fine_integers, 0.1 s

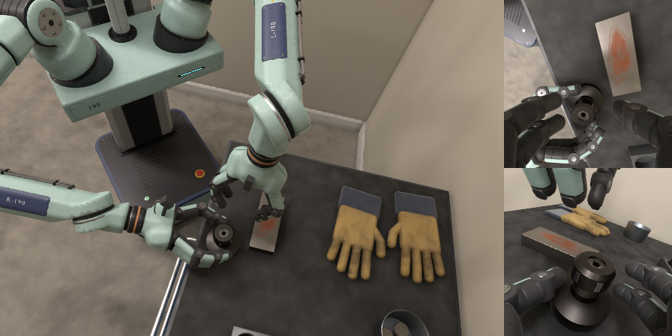R 724 -61 46, 55 78 -29, 83 -50 24, 67, tips 0 -40 177, 15 56 178, -15 44 178. L 717 -4 138, -1 -16 -99, 84 53 -10, 60, tips 0 42 177, 15 -41 178, -15 -41 178. Camera 978 -207 816, -41 34 -85, 53 85 8
72370,-6149,4605,-18408,-12789,-15571,6709,0,-3984,17695,1517,5589,17792,-1517,4360,17807,71707,-436,13823,14730,26891,-2248,6022,0,4176,17670,1517,-4121,17798,-1517,-4071,17826

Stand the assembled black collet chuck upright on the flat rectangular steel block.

72394,-6185,4807,-18479,-13045,-15425,5797,0,-3432,17695,1517,5088,17791,-1517,3861,17806,70594,3175,15458,12149,27258,-4290,6042,0,4198,17672,1517,-4097,17794,-1517,-4127,17830
